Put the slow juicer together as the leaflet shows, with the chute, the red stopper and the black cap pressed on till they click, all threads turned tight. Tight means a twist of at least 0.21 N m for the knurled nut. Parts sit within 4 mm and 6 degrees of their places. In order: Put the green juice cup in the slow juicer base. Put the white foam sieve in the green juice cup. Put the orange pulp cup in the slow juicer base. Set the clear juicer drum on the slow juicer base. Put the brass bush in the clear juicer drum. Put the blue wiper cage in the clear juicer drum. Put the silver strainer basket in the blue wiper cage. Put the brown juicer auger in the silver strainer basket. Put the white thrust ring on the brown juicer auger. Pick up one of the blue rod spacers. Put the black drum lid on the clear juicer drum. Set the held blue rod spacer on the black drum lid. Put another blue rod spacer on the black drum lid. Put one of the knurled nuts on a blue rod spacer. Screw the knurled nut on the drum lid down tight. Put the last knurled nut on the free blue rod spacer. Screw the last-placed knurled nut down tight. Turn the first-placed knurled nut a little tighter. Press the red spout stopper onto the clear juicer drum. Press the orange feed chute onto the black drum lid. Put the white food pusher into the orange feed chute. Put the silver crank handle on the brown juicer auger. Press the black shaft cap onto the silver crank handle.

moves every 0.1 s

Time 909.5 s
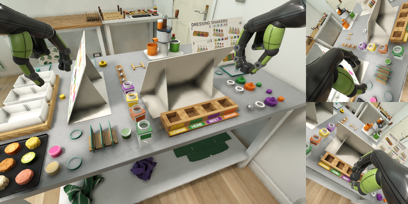C541 R556543333498600498465501594017t514529624i524560625m506562625r490542557l478541552e622533275 L445543323498600499466499406051t515487624i524421625m506420625r490460566l479461559e379531269 E500541

B491537515
B489543517
B487549520
B485553522
B484557524
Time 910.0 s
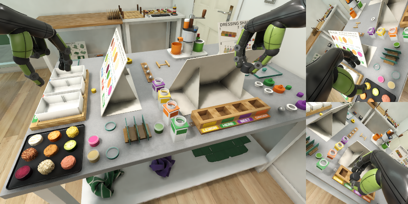C541 R557543333498600498465501594017t514529624i524560625m506562625r490542557l478541552e624533275 L445543323498600499466499406051t515487624i524421625m506420625r490460566l479461559e382531270 E500541

B483561525
B483564526
B482565527
B482566527
B482566527
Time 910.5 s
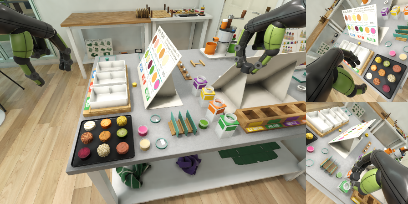C541 R557543333498600498465501594017t514529624i524560625m506562625r490542557l478541552e626533275 L446543323499600499466499406051t515487624i524421625m506420625r490460566l479461559e383531270 E500541

B482565527
B483563527
B484560525
B485557523
B486553521
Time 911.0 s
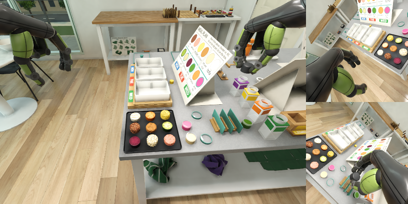C541 R557542333498600499465501594017t514529624i524560625m506562625r490542557l478541552e622533275 L446543324499600499466499406051t515487624i524421625m506420625r490460566l479461559e380531268 E500541

B487547520
B489541517
Rt501507499m500496498 B491535514
B493528511
B494521509
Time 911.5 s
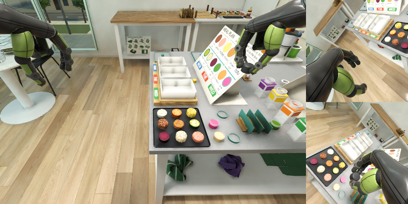C541 R558542333498600499465501594017t515529624i524560625m506562625r490542557l478541552e624533275 L446543324499600499466499406051t515487624i524421625m506420625r490460566l479461559e382531270 E500541

B496513506
B499506502
B500503497
B500506491
B500511485
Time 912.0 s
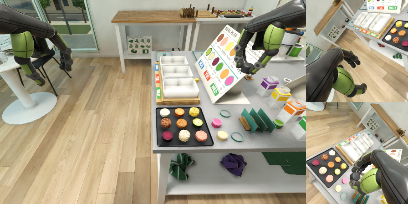C541 R557543333498600498465501594017t515529624i524560625m506562625r490542557l478541552e621533275 L446543324498600499466499406051t515487624i524421625m506420625r490460566l479461559e378531268 E500541

B501516478
B501521471
B501526464
B501531458
B501535453
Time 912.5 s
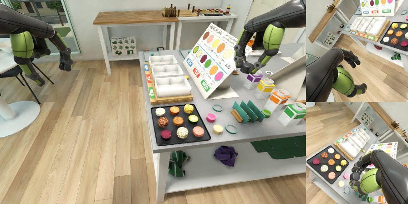C541 R557543333498600499465501594017t515529624i524560625m506562625r490542557l478541552e621533276 L446543324498600499466499406051t515487624i524421625m506420625r490460566l479461559e379531268 E500541

B501538447
B502542442
B503546437
B503549433
B503552429
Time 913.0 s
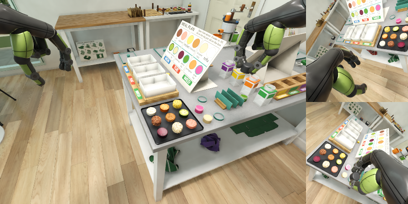C541 R557543333498600499465501594017t515529624i524560625m506562625r490542557l478541552e621533276 L446543324498600499466499406051t515487624i524421625m506420625r490460566l479461559e379531269 E500541

B504554425
B505556422
B504558420
B504560418
B505561416
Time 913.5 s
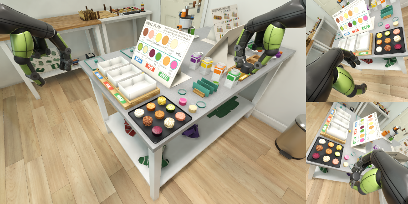C541 R557543333498600499465501594017t515529624i524560625m506562625r490542557l478541552e623533280 L446543324498600499466499406051t515487624i524421625m506420625r490460566l479461559e381531265 E500541

B505561416
B505561416
B505561416
B505561416
B504560418
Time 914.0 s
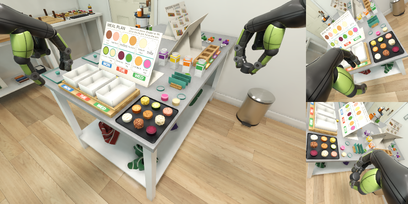C541 R557543333498600499465501594017t515529624i524560625m506562625r490542557l478541552e621533276 L446543324499600499466499406051t515487624i524421625m506420625r490460566l479461559e379531269 E500541

B504558420
B504556422
B504554425
B504552429
B503549433
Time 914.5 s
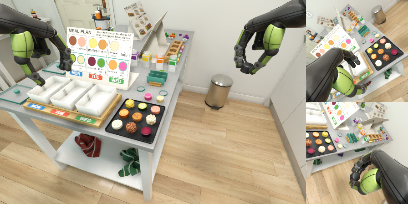C541 R557542333498600499465501594017t515529624i524560625m506562625r490542557l478541552e622533276 L446543324499600499466499406051t515487624i524421625m506420625r490460566l479461559e379531269 E500541

B502546437
B502542442
B502538447
B502534452
B501530458
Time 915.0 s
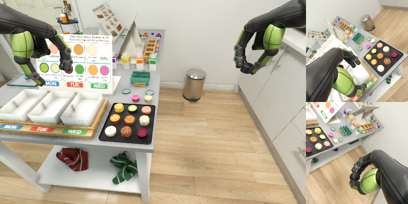C541 R557542333498600499465501594017t515529624i524560625m506562625r490542557l478541552e623533277 L446543324499600499466499406051t515487624i524421625m506420625r490460566l479461559e381531267 E500541

B501526465
B501521472
B500516478
B500511484
B500507491
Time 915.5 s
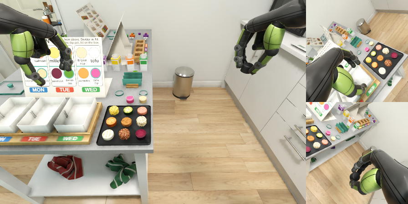C541 R557542333498600499465501594017t515529624i524560625m506562625r490542557l478541552e622533276 L446543324499600499466499406051t515487624i524421625m506420625r490460566l479461559e380531268 E500541

hold
B500503500
B500507500
B500513500
B500518500
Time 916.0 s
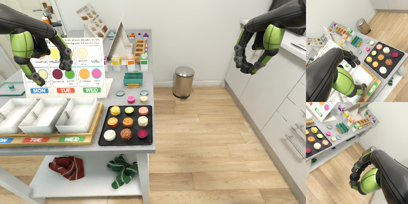C541 R557543333498600498465501594017t515529624i524560625m506562625r490542557l478541552e621533275 L445543324498600499466499406051t515487624i524421625m506420625r490460566l479461559e379531268 E500541

B500522500
B500526500
B500530500
B500534500
B500538500
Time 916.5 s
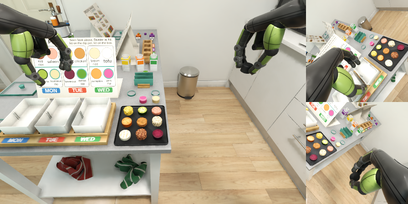C541 R557543333498600499465501594017t515529624i524560625m506562625r490542557l478541552e623533275 L446543324498600499466499406051t515487624i524421625m506420625r490460566l479461559e381531268 E500541

B500542500
B500546500
B500549500
B500552499
B500555499
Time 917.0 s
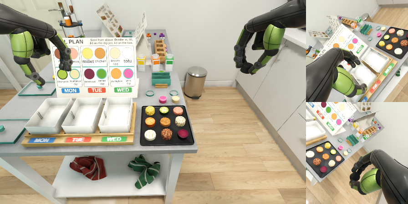C541 R557543333498600499465501594017t515529624i524560625m506562625r490542557l478541552e624533276 L446543324498600499466499406051t515487624i524421625m506420625r490460566l479461559e382531268 E500541

B500558500
B500561500
B500563500
B500565500
B500566500
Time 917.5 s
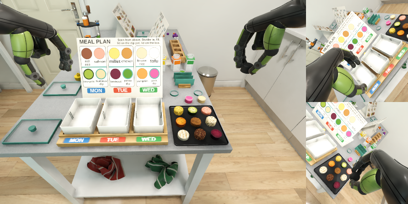C541 R557543333498600499465501594017t515529624i524560625m506562625r490542557l478541552e625533275 L446543324498600499466499406051t515487624i524421625m506420625r490460566l479461559e383531268 E500541

B500568499
B500569499
B500569500
B500570500
B500570500
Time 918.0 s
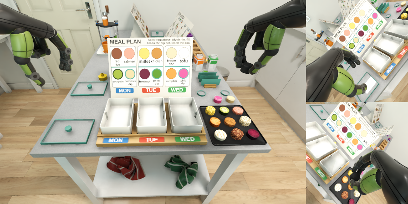C541 R557543333498600499465501594017t515529624i524560625m506562625r490542557l478541552e625533275 L446543324499600499466499406051t515487624i524421625m506420625r490460566l479461559e383531268 E500541

B500570500
B500569500
B500569500
B500568500
B500566499
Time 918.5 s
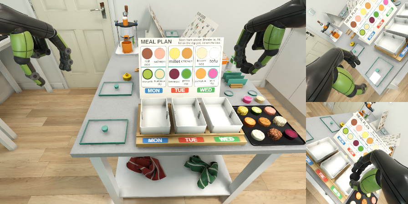C541 R557543333498600499465501594017t515529624i524560625m506562625r490542557l478541552e625533275 L446543324499600499466499406051t515487624i524421625m506420625r490460566l479461559e383531268 E500541

B500565499
B500563500
B500560500
B500558500
B500555500
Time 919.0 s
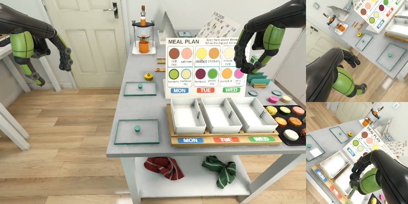C541 R557543333498600499465501594017t515529624i524560625m506562625r490542557l478541552e625533275 L446543324499600499466499406051t515487624i524421625m506420625r490460566l479461559e382531268 E500541

B500552500
B500549500
B500546500
B500542500
B500538499
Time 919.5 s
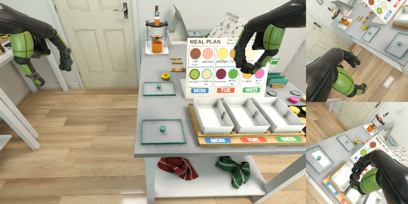C541 R557543333498600499465501594017t515529624i524560625m506562625r490542557l478541552e624533275 L446543324499600499466499406051t515487624i524421625m506420625r490460566l479461559e382531268 E500541

B500534499
B500530500
B500526500
B500522500
B500517500
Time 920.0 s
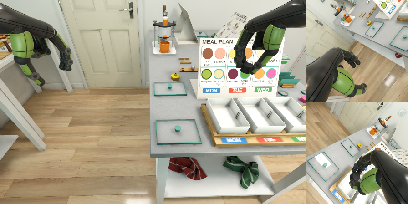C541 R557543333498600499465501594017t515529624i524560625m506562625r490542557l478541552e623533275 L446543324499600499466499406051t515487624i524421625m506420625r490460566l479461559e381531269 E500541

B500512500
B500508500
hold
hold
hold
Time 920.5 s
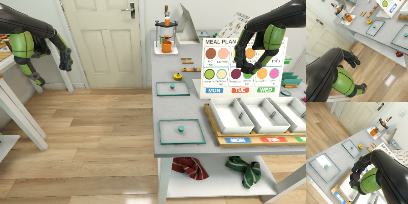C541 R557543333498600499465501594017t515529624i524560625m506562625r490542557l478541552e622533275 L446543324499600499466499406051t515487624i524421625m506420625r490460566l479461559e379531268 E500541

B500501499
B500504494
B500509488
B500514481
B500519474
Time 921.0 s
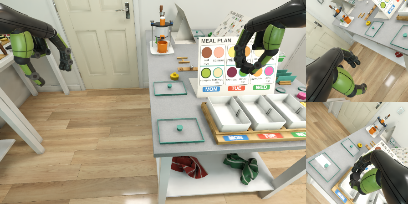C541 R557543333498600498465501594017t515529624i524560625m506562625r490542557l478541552e621533277 L446543324498600499466499406051t515487624i524421625m506420625r490460566l479461559e379531267 E500541

B500524467
B501529461
B501533455
B501537449
B501540443
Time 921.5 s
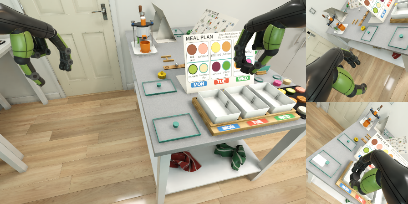C541 R557543333498600499465501594017t515529624i524560625m506562625r490542557l478541552e622533278 L446543324498600499466499406051t515487624i524421625m506420625r490460566l479461559e380531266 E500541

B502544438
B502548434
B502551430
B503553426
B503555423
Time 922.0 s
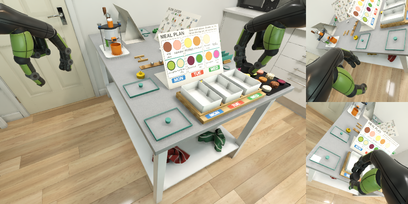C541 R557543333498600499465501594017t515529624i524560625m506562625r490542557l478541552e623533279 L446543324498600499466499406051t515487624i524421625m506420625r490460566l479461559e381531265 E500541

B503557421
B503559419
Rt500508498m500497499 B504560417
B504561416
B503561415
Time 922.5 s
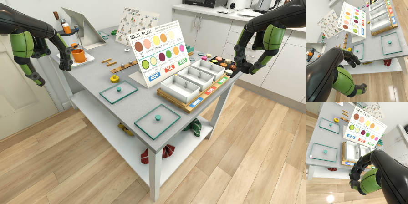C541 R557543333498600499465501594017t515529624i524560625m506562625r490542557l478541552e623533280 L446543324499600499466499406051t515487624i524421625m506420625r490460566l479461559e381531265 E500541

B503561415
B504560416
B504559418
B503558420
B503556422
